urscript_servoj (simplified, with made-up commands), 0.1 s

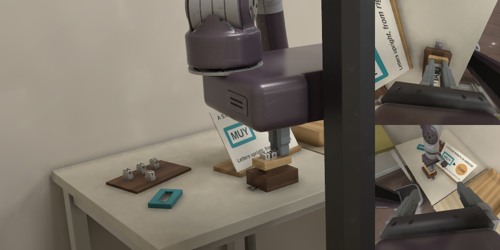R joints 57 32 4 131 53 54 -5, 306 -301 316, 36 64 -68, 93 -27 24, 94. L joints -40 49 46 60 1 25 140, 382 -84 82, -1 0 -100, -98 -19 1, 19. Torso joints 907. Base. Camera -917 615 578, 91 -32 -27, -36 -93 -8
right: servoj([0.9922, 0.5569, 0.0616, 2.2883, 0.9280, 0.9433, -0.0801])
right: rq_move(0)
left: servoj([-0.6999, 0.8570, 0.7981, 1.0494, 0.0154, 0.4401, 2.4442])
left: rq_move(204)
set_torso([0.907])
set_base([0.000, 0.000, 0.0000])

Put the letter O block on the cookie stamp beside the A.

right: servoj([0.9918, 0.5581, 0.0615, 2.2871, 0.9279, 0.9435, -0.0795])
left: servoj([-0.7017, 0.8586, 0.7962, 1.0477, 0.0150, 0.4431, 2.4550])
left: rq_move(177)
set_base([0.000, 0.000, 0.0001])
